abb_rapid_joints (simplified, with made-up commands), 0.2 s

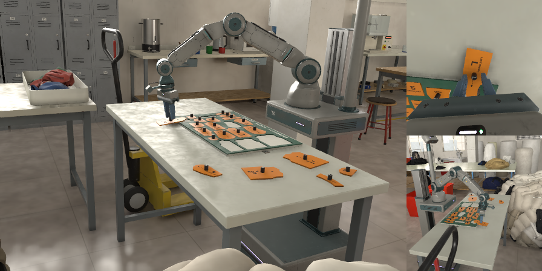R joints 27 56 7 73 -10 59 -28, 612 -244 857, -13 0 -99, 20 -98 -3, 32. Torso joints 535. Base. Camera 1275 1430 1329, -43 -85 -30, -90 44 4
MoveAbsJ [26.8,55.7,7.0,73.4,-10.2,58.6,-28.1], v10, fine, tool0;
g_MoveTo 32.0;
Set_torso [534.9];
Set_base [0.0,0.0,0.0];

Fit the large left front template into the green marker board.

MoveAbsJ [26.8,56.1,6.9,73.4,-10.2,58.2,-28.1], v30, fine, tool0;
